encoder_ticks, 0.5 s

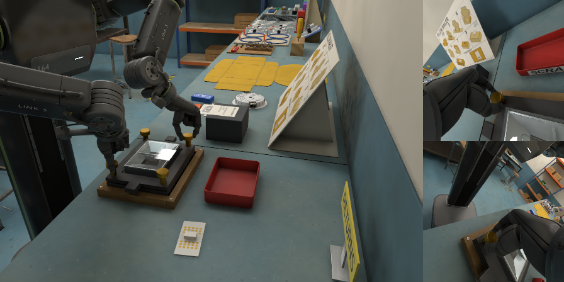R joints 97 46 -115 99 131 -69 -97, 423 -155 76, 1 0 -100, -69 72 0, 10, tips 12 24 104, 12 57 105, 6 37 53, -9 36 47, -18 35 42. L joints 112 0 -132 97 87 -78 147, 500 44 77, 1 0 -100, -57 -82 -1, 12, tips 12 -21 104, 13 -54 105, 6 -38 53, -9 -36 47, -18 -35 43. Torso joints 659. Base. Camera 929 -600 473, -43 77 -47, 87 49 -1
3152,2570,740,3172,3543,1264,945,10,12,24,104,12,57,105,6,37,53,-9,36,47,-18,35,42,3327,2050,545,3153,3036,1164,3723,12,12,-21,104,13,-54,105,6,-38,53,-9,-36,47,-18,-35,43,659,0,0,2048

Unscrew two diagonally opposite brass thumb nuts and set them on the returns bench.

3177,2643,713,3252,3516,1417,1145,12,12,23,104,12,58,105,6,37,54,-9,36,47,-18,35,42,3355,2091,529,3245,2903,1258,3607,14,12,-20,104,13,-55,105,6,-38,53,-9,-35,47,-18,-35,43,658,0,0,2048
